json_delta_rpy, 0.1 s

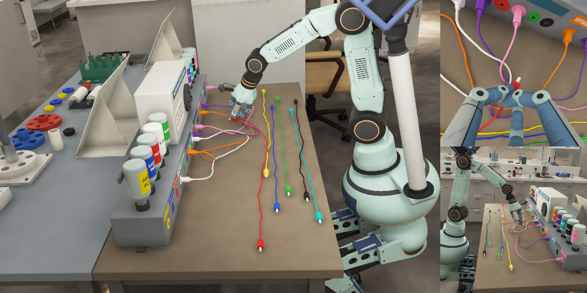R 419 -207 81, 35 -27 -90, -47 -88 8, 5, tips 0 -7 144, -10 -6 127, -5 12 148. Base. Camera 560 1313 767, -4 -88 -47, -99 9 -9

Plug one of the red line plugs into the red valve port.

{"arm": {"position": {"x": 11.1, "y": 3.1, "z": -0.2}, "rotation": {"roll": -0.4, "pitch": -0.9, "yaw": 3.9}, "grip": 0.00}}
